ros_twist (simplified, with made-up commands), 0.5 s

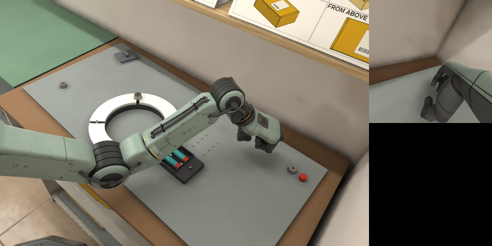R 771 -336 828, 15 11 -98, 57 -82 0, 20, tips 23 29 129, 23 84 131, 8 52 89, -13 48 80. Base. Camera 168 -549 1510, 53 45 -72, 68 -73 5

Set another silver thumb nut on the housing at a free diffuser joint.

twist: {linear: {x: 0.043, y: -0.161, z: -0.001}, angular: {x: 0.03, y: -0.06, z: 0.13}}
gripper: {position: 0.019}
thumb: {thumb_x: 0.000, thumb_y: 0.000, thumb_z: 0.000}
index: {index_x: 0.000, index_y: 0.000, index_z: 0.000}
middle: {middle_x: 0.000, middle_y: 0.000, middle_z: 0.000}
ring: {ring_x: 0.000, ring_y: 0.000, ring_z: 0.000}
cmd_vel: {linear: {x: 0.000, y: 0.000}, angular: {z: 0.000}}
